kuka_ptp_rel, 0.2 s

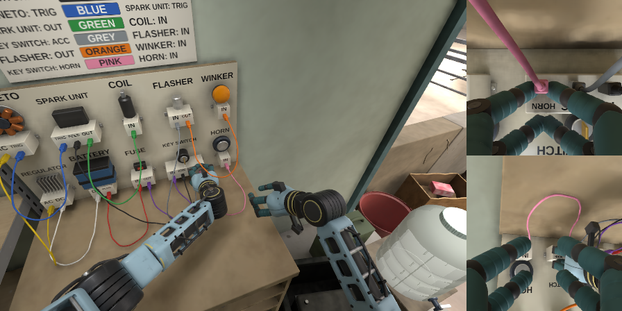R joints 10 12 -17 109 31 -64 -108, 549 -78 939, 61 50 -62, -64 77 0, 23, tips 19 -20 131, 19 20 132, -19 20 131, -19 -20 131. L joints 39 -1 -47 50 -45 -53 -4, 706 118 894, 89 30 -33, -32 95 1, 4, tips 19 8 129, 19 -12 130, -19 -5 130, -19 4 129. Torso joints 751. Base. Head 0 41. Camera 136 -2 1460, 76 0 -66, 0 -100 0

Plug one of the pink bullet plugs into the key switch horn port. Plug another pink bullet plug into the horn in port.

R: PTP_REL {A1 0.11, A2 -0.04, A3 -0.03, A4 -0.18, A5 0.00, A6 0.02, A7 -0.02}
L: PTP_REL {A1 1.42, A2 -1.02, A3 -0.82, A4 -3.95, A5 -2.73, A6 0.61, A7 4.13}
L: GRIP(0.0)
